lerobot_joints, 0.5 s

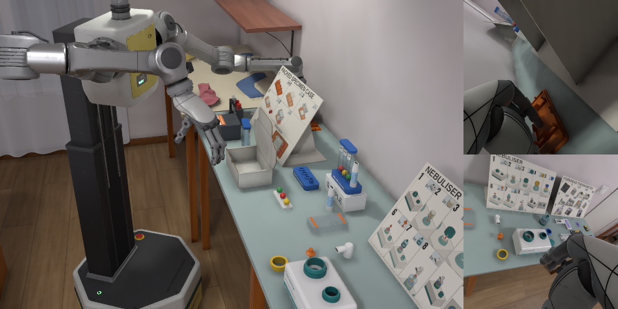R joints 67 111 -63 130 85 -66 58, 496 -478 384, -17 5 -98, 95 -26 -17, 104, tips 9 -10 133, 25 112 135, 6 113 135, -11 113 131. L joints 26 49 -3 56 87 -69 -92, 646 587 21, 29 7 -95, -45 89 -7, 24, tips 14 -23 134, 16 -79 136, 7 -47 80, -11 -44 71. Torso joints 793. Base. Camera 877 -1507 965, -24 84 -48, 96 28 0
{"right_j1.pos": 66.5, "right_j2.pos": 111.0, "right_j3.pos": -62.7, "right_j4.pos": 130.3, "right_j5.pos": 84.6, "right_j6.pos": -65.6, "right_j7.pos": 57.8, "right_grip.pos": 100, "right_thumb_x.pos": 8.7, "right_thumb_y.pos": -10.1, "right_thumb_z.pos": 133.0, "right_index_x.pos": 24.9, "right_index_y.pos": 112.4, "right_index_z.pos": 134.9, "right_middle_x.pos": 6.5, "right_middle_y.pos": 112.8, "right_middle_z.pos": 135.3, "right_ring_x.pos": -11.4, "right_ring_y.pos": 113.2, "right_ring_z.pos": 131.3, "left_j1.pos": 25.9, "left_j2.pos": 49.5, "left_j3.pos": -2.9, "left_j4.pos": 56.4, "left_j5.pos": 86.6, "left_j6.pos": -68.9, "left_j7.pos": -91.7, "left_grip.pos": 23, "left_thumb_x.pos": 14.0, "left_thumb_y.pos": -22.7, "left_thumb_z.pos": 133.9, "left_index_x.pos": 16.3, "left_index_y.pos": -78.6, "left_index_z.pos": 135.7, "left_middle_x.pos": 6.7, "left_middle_y.pos": -46.9, "left_middle_z.pos": 80.1, "left_ring_x.pos": -10.9, "left_ring_y.pos": -43.7, "left_ring_z.pos": 71.2, "t1.pos": 792.7, "forward.pos": 0.0, "left.pos": 0.0, "turn_left.pos": 0.0}

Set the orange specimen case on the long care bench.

{"right_j1.pos": 66.5, "right_j2.pos": 111.0, "right_j3.pos": -62.7, "right_j4.pos": 130.3, "right_j5.pos": 84.6, "right_j6.pos": -65.5, "right_j7.pos": 57.8, "right_grip.pos": 100, "right_thumb_x.pos": 8.8, "right_thumb_y.pos": -9.9, "right_thumb_z.pos": 133.1, "right_index_x.pos": 24.9, "right_index_y.pos": 112.2, "right_index_z.pos": 134.9, "right_middle_x.pos": 6.5, "right_middle_y.pos": 112.7, "right_middle_z.pos": 135.4, "right_ring_x.pos": -11.4, "right_ring_y.pos": 113.1, "right_ring_z.pos": 131.4, "left_j1.pos": 25.8, "left_j2.pos": 49.5, "left_j3.pos": -2.9, "left_j4.pos": 56.6, "left_j5.pos": 86.5, "left_j6.pos": -68.9, "left_j7.pos": -91.6, "left_grip.pos": 14, "left_thumb_x.pos": 15.0, "left_thumb_y.pos": -27.7, "left_thumb_z.pos": 133.9, "left_index_x.pos": 16.4, "left_index_y.pos": -71.2, "left_index_z.pos": 135.6, "left_middle_x.pos": 6.5, "left_middle_y.pos": -46.3, "left_middle_z.pos": 80.3, "left_ring_x.pos": -10.8, "left_ring_y.pos": -43.3, "left_ring_z.pos": 70.8, "t1.pos": 792.7, "forward.pos": 0.0, "left.pos": 0.1, "turn_left.pos": 0.0}
